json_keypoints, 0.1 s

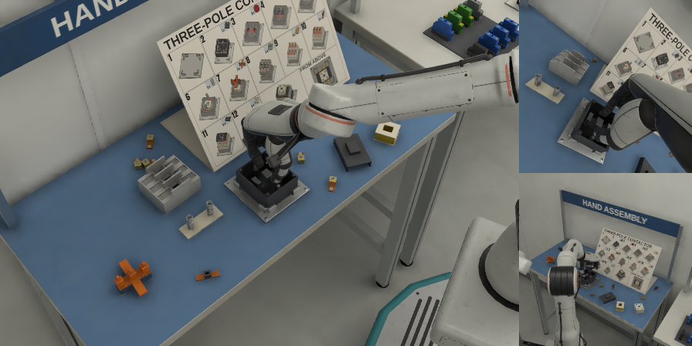R 593 85 71, 0 0 -100, 92 -38 0, 17, tips 22 39 177, 22 92 179, 10 63 92, -13 59 82, -32 58 74. Base. Camera 230 835 1115, 28 -55 -79, -89 -45 0
{"arm": {"points": [593.6, 85.2, 191.4, 576.6, 92.2, 71.4, 610.3, 78.2, 71.3], "thumb": [21.6, 39.3, 177.1], "index": [21.9, 91.6, 178.7], "middle": [9.5, 62.7, 91.8], "ring": [-13.5, 59.4, 81.8], "little": [-31.9, 58.1, 74.4]}, "base": [0.0, 0.0, 0.000]}

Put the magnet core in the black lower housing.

{"arm": {"points": [594.2, 85.7, 210.8, 584.7, 89.6, 90.8, 603.2, 82.0, 90.7], "thumb": [22.6, 55.3, 173.1], "index": [23.8, 78.6, 174.7], "middle": [8.5, 61.7, 100.8], "ring": [-14.5, 57.4, 88.8], "little": [-30.0, 56.1, 80.4]}, "base": [0.0, -0.1, 0.000]}
